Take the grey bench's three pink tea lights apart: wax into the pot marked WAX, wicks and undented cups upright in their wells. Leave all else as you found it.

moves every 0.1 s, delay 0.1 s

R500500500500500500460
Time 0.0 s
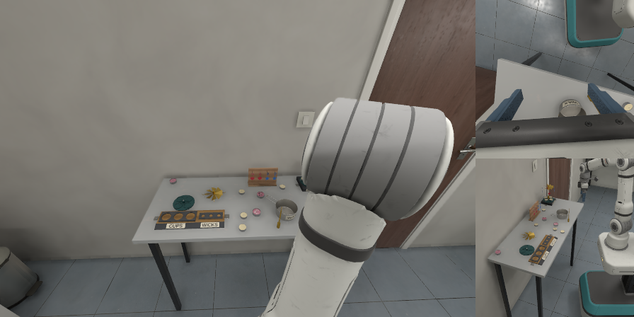C531 R579619357501600500409501460110e531522288

R497496501500500500460
R494490503500501500460
R482485509500502500460
R468485515500502500460
R456488521500503500464
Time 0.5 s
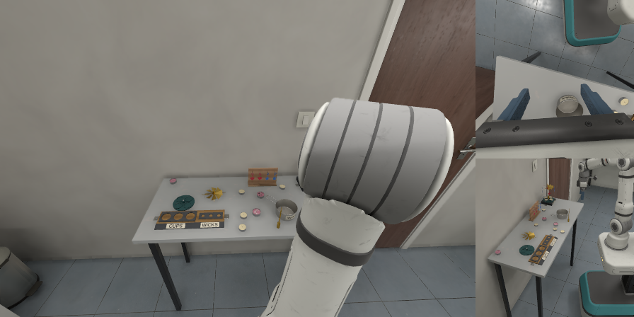C531 R574615360501600500408501461082e529522287

R450491524500503500500
R448495526500504500500
R447498525500504501500
R447502525500503501500
R447506525500503501500
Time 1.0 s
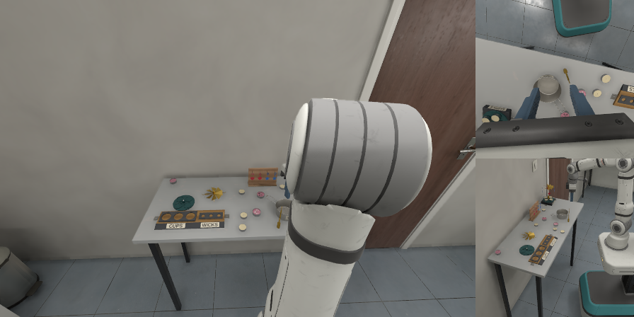C531 R549612372501600500406501467050e525522288

R448513525500503501500
R451521524500504501500
R458531521500504501500
R465541517500504500500
R476544512500503500500
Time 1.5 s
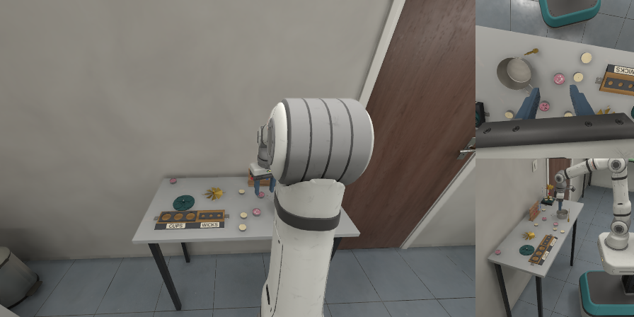C531 R527620383500600500404500472050e522524299

R486542507500503501500
R494533503
R498523501
R499513500501501500500
hold
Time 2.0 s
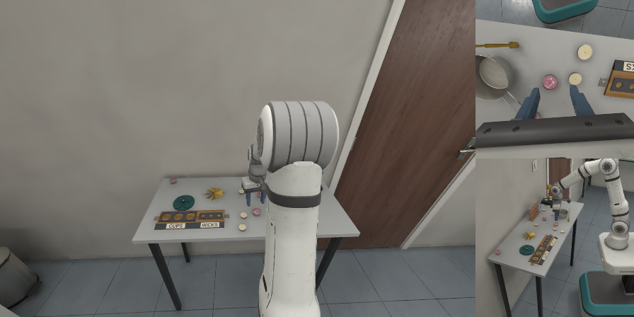C531 R520639386500600500403500476050e521527310

hold
hold
hold
R502506502500500500496
R503514504
R505522507
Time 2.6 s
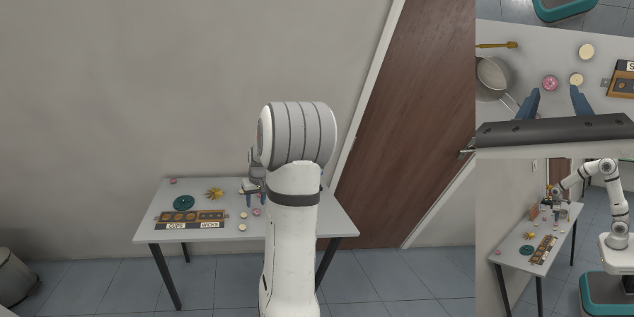C531 R520641387500600500403500477047e521528312

R506526507
R505525506
R502522503
R500516500
R500510500
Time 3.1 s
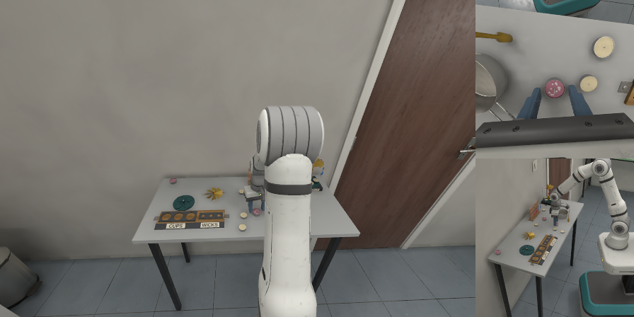C531 R522653389500600500403500477046e521532320

R500505500
hold
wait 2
R500499500500500500489
hold
hold
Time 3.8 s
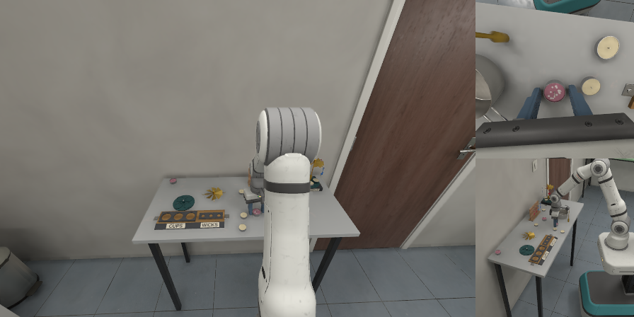C531 R522655389500600500403500477046e521533322

hold
hold
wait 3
R499493500
R496485499500499500500
R483478498
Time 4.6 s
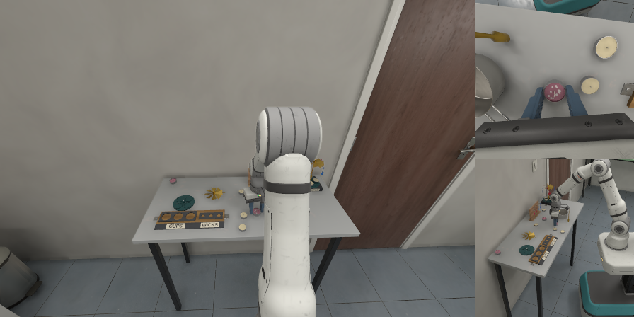C531 R522654389500600500403500477037e521532321

R469476497500499500500
R456480497500498500500
R450486496
R446493495499498500500
R445496495
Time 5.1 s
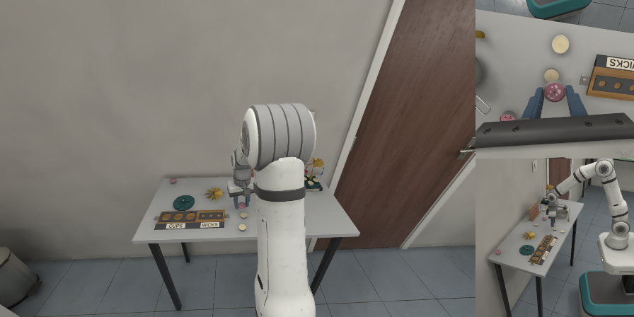C531 R503644388500600500403500474037e515529315

R445498495500498500500
R445499495500498501500
R445501495500498501500
R445502495500498501500
R446504495
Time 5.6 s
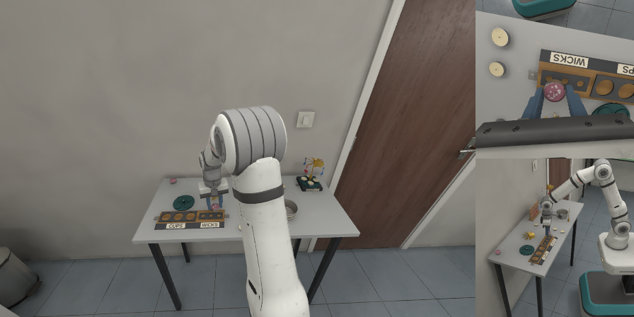C531 R475643386500600500404500471037e505531316

R448505495500498500500
R455508496
R464510497
R478511498500499501500
R488509499
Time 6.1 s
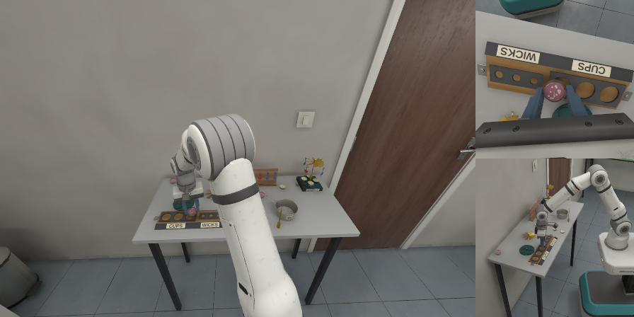C531 R453647384501600500405501469037e493536319

R496505500
R499502500
hold
hold
R500503501
R500506502
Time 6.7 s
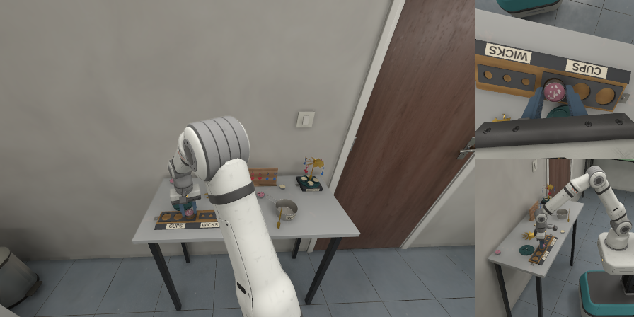C531 R451649384500600500405500468037e491537320

R500507502
R501507501
R501505500
R500504500
hold
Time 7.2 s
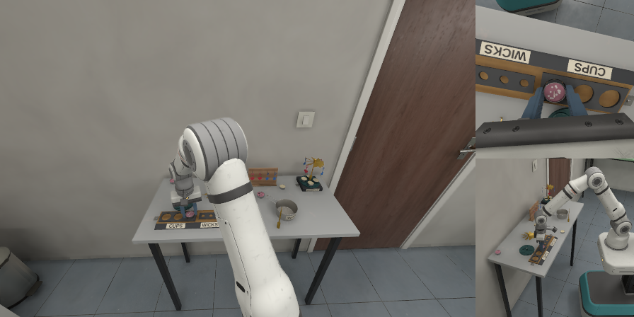C531 R451652384500600500405500468037e490538322

hold
hold
R500500500500500500504
hold
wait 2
R500498500
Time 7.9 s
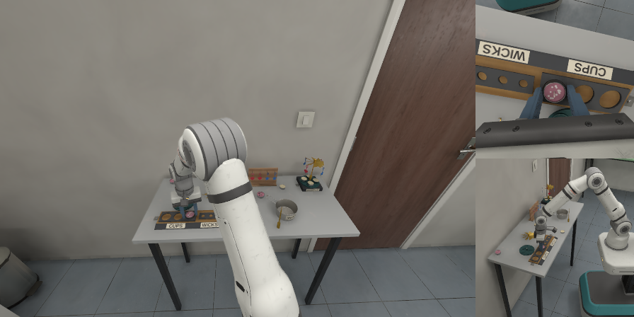C531 R451653384500600500405500468041e490539322

R500495500
R500493500
R501493500
R500495500
R500497500
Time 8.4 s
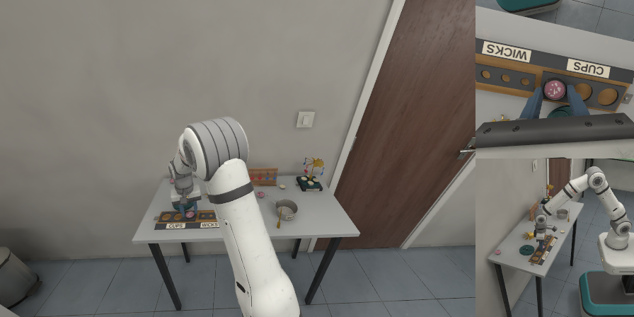C531 R451650384500600500405500468041e491538321

hold
hold
hold
R500500500500500500460
hold
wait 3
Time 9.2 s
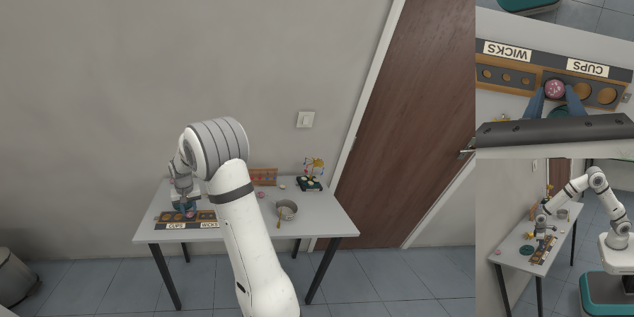C531 R451650384500600500405500468035e491538321

hold
hold
hold
R500497500
R500493500
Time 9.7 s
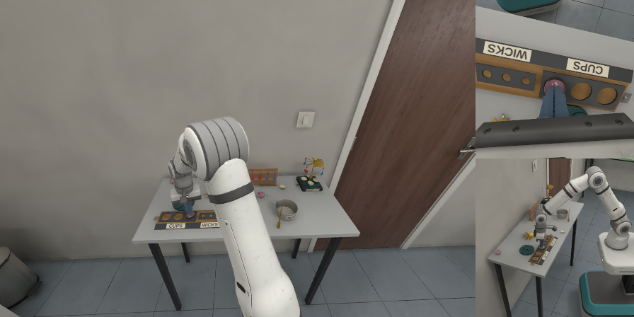C531 R451650384500600500405500468000e491538321

R501487500
R502484500
R509480500500501500500
R520478501500502500500
R533481501500503500500
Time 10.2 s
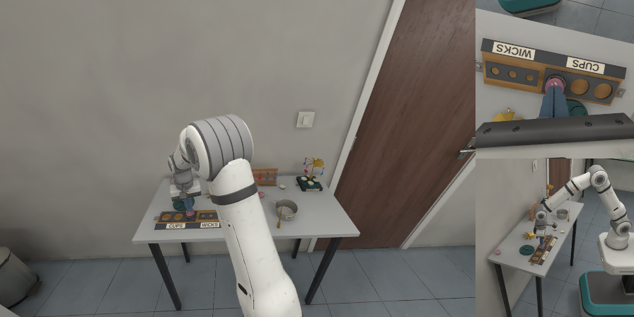C531 R452644384500600500405500468001e493535318

R543488501500503500500
R548497501500503500500
R548505502500503500500
R540512502500503500500
R529518501500502499500
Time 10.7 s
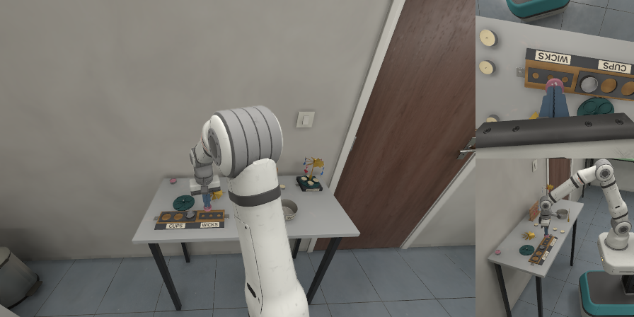C531 R472639385499600500404499473001e504531314

R517519500500502499500
R508516500
R503510500
R500505500
hold
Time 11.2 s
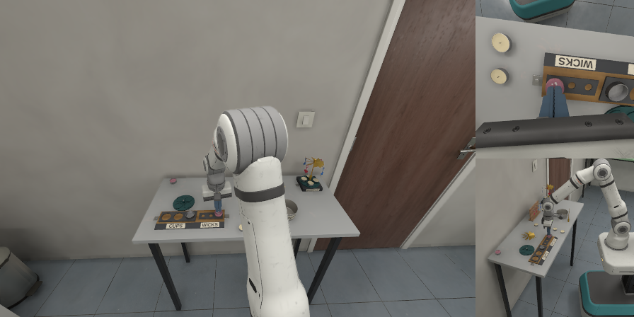C531 R481647385500600500403500476001e506531317

hold
hold
R500502500
R500505500
R500506500
R500505500
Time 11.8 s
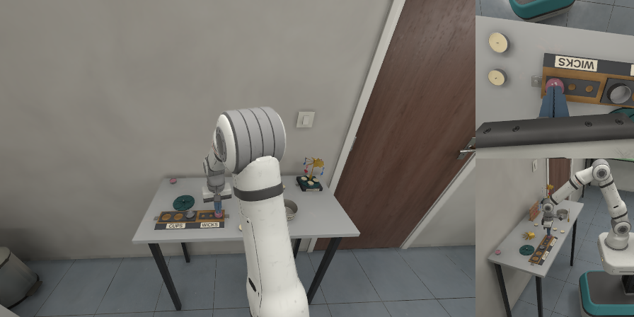C531 R481649385500600500403500476001e505532318

hold
hold
hold
R500500500500500500539
hold
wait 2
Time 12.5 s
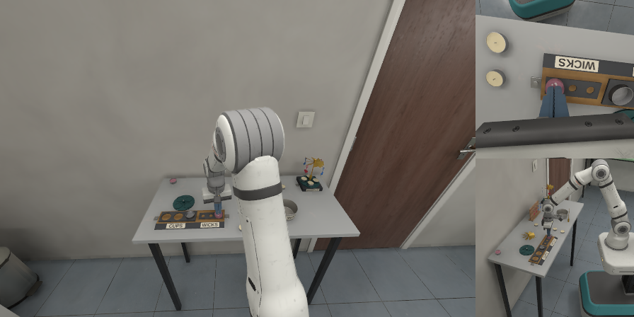C531 R481650385500600500403500476002e505532318

hold
hold
hold
hold
hold
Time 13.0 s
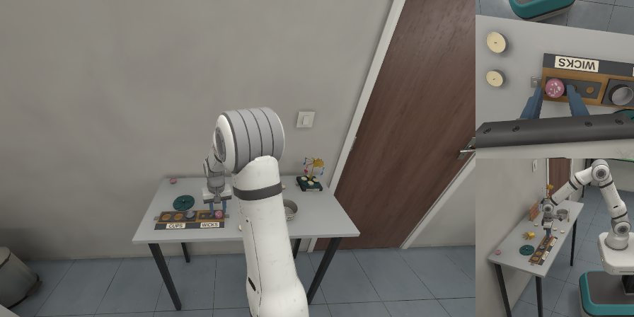C531 R481650385500600500403500476040e505532318

R500503500
R500506499
R500508499
R500506499
hold
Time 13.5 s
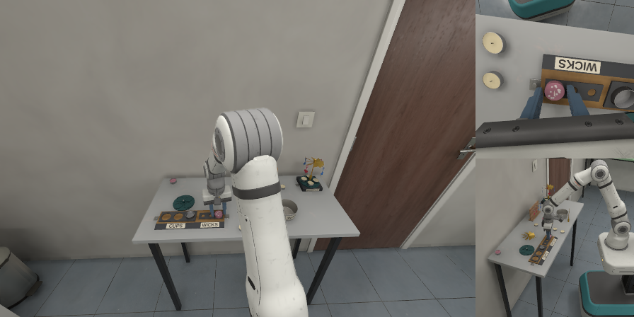C531 R481652385500600500403500476040e504533319

R501501500
hold
hold
R500500500500500500490
hold
hold
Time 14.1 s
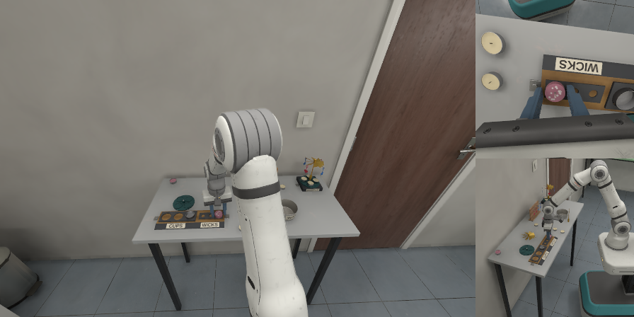C531 R481653385500600500403500476040e504533320

hold
R500498500
R500493500
R500487500
R500483499
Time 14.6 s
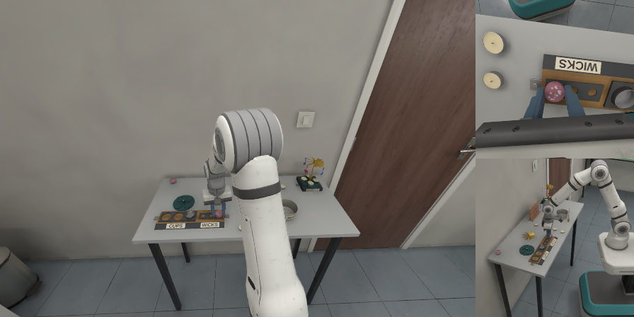C531 R481651385500600500403500476032e505533319

R502480499
R512479501500502500500
R526479502500503500500
R541484502500504500500
R551490503500505500500
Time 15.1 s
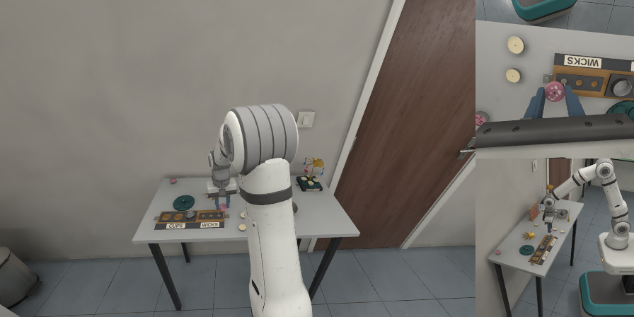C531 R486643385500600500402500478032e508530314

R556495503500506500500
R557497503500506500500
R556498503500506500500
R556499503500506499500
R556500503500506499500
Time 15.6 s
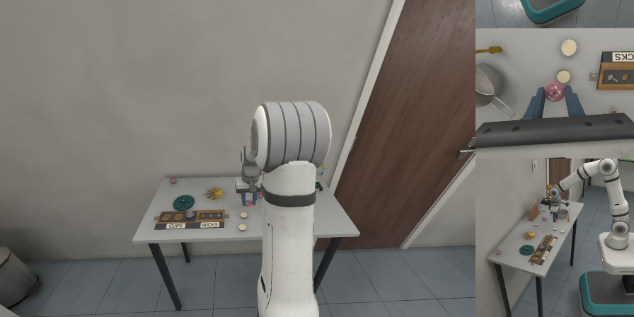C531 R516639387499600500401499489032e518528311

R556500503500505499500
R556501503500505500500
R554502503500505499500
R547503502500505499500
R538504502500504499500
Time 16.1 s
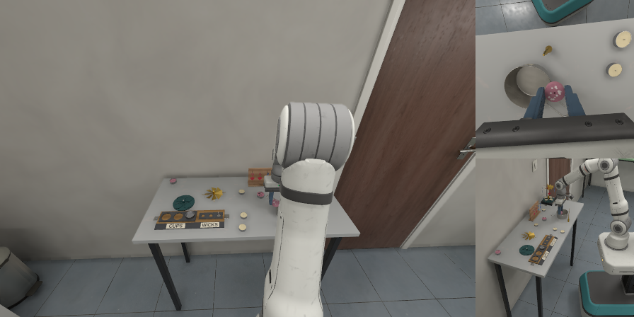C531 R541640388499600500400499497032e528529313

R526505502500503500500
R517505501
R507503501500501499500
hold
hold
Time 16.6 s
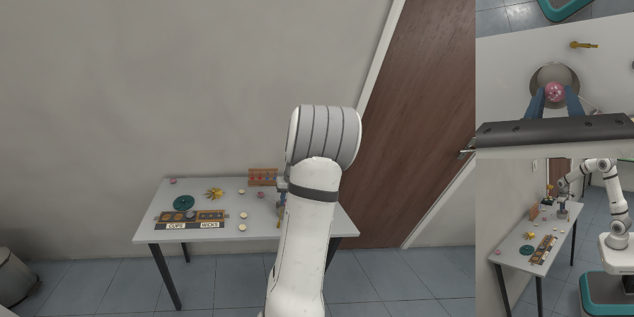C531 R554642388500600500400500502032e533530316

hold
R501505500
R500512500
R500519500
R500522500
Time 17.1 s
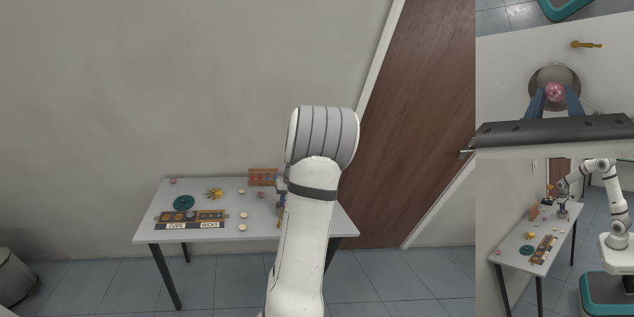C531 R554645388500600500400500502032e533531317

R500522500
R500518500
R500513500
R500508500
R500504500
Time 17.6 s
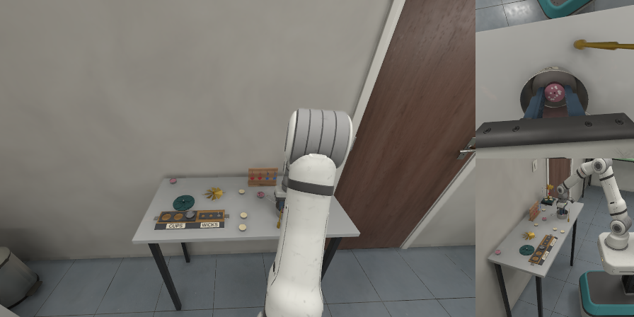C531 R554654388500600500400500502032e534534322

hold
hold
R500500500500500500505
hold
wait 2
R500498500
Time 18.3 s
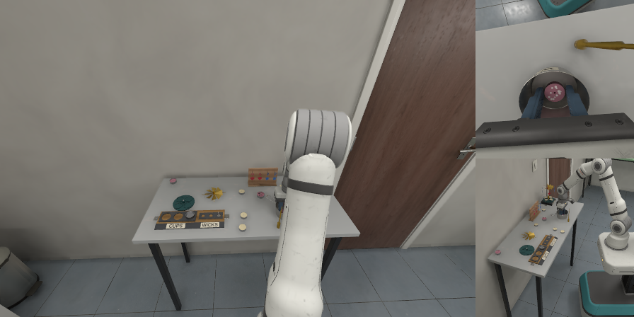C531 R554655388500600500400500502037e534534323

R500493500
R500486500
R500475500
R498466503
R488467514500499500500
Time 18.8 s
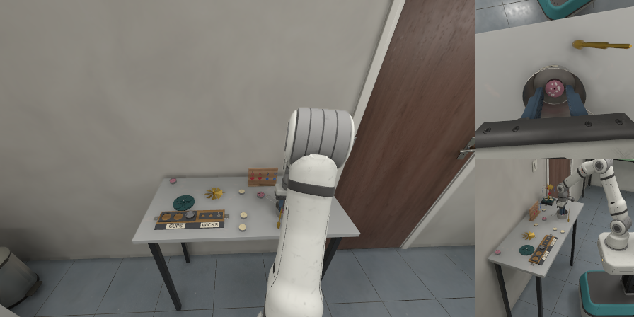C531 R554650388500600500400500502037e534532320

R476474527500497500500
R467486537500497500500
R465494540500497500500
R465502540500497501500
R467508538500497501500
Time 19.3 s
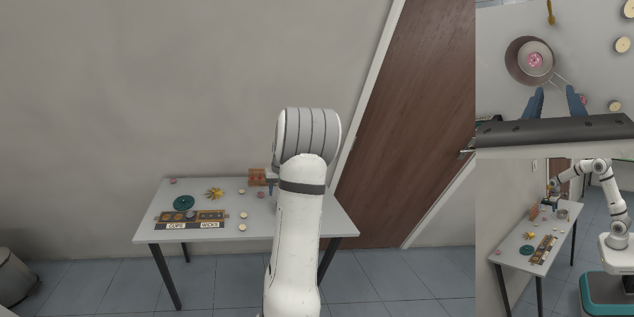C531 R542638402501600500400501499037e529534323

R473515531500497500500
R481519522
R489518512501498500500
R496514505
R499508501
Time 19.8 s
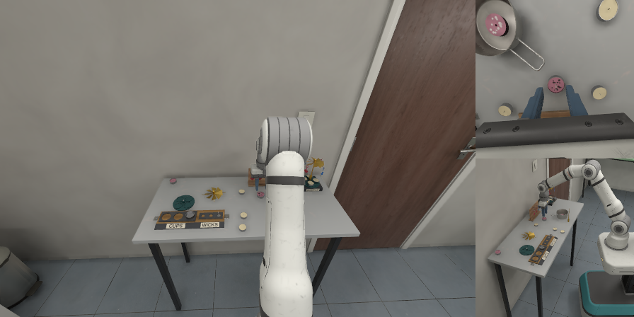C531 R531645416501600499400501495037e525542336

hold
hold
hold
R500506501500500500509
R500512501
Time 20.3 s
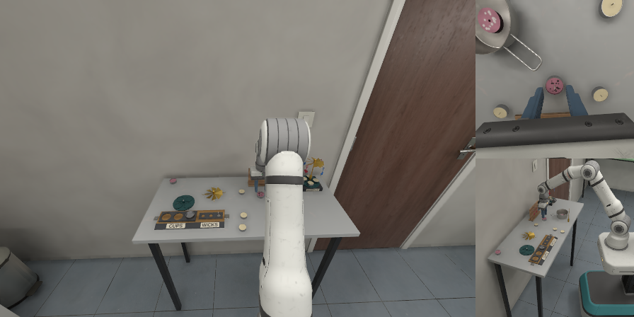C531 R530648416500600500400500494037e524542337

R500515501
R500513500
R500510500
R500507500
hold
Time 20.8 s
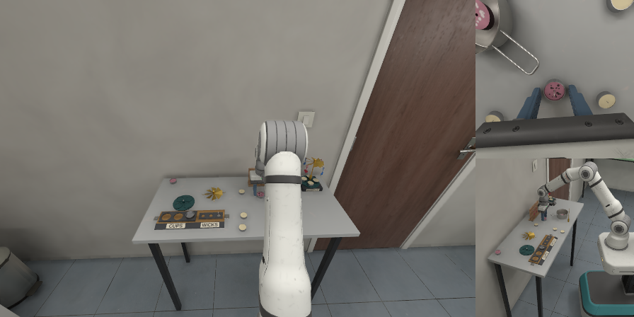C531 R530654417500600500400500494046e525545339

R500501500
hold
hold
R500500500500500500489
hold
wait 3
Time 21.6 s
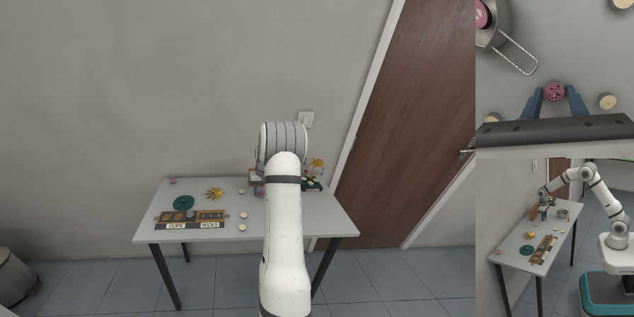C531 R530655417500600500400500494037e525545340

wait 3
R499493499
R495485498500498500500
R481481493500495500500
R467482488500492500500
R455486483500490500500
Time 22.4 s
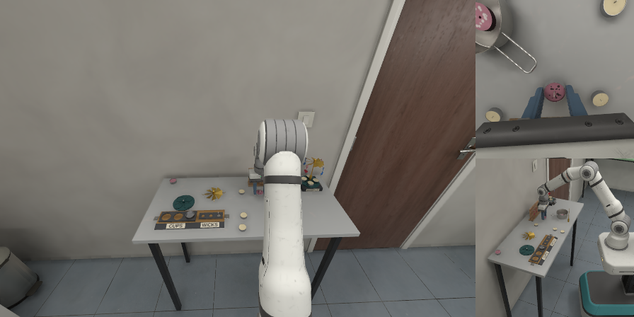C531 R528651416500600500400500492037e523543337

R450489481500489500500
R448493480499489501500
R448495481499489501500
R448497481500489500500
R447498481500489500500
